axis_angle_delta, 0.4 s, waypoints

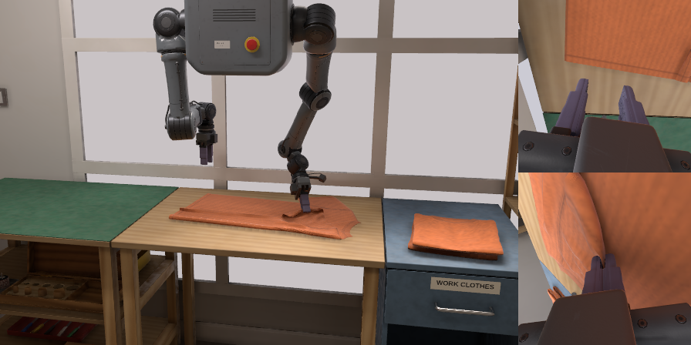R 220 -201 828, -67 -25 -70, 66 24 -71, 4. L 372 236 972, 0 0 -100, -99 15 0, 40. Base. Camera -1789 -406 1478, 95 18 -24, 19 -98 0

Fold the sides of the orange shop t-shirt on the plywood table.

right position: 1.0 -0.1 -0.2; rotation: 0.18 0.78 0.60 0.1; gripper: 0.0
left position: 0.0 0.0 0.0
base: 0.0 0.0 0.0
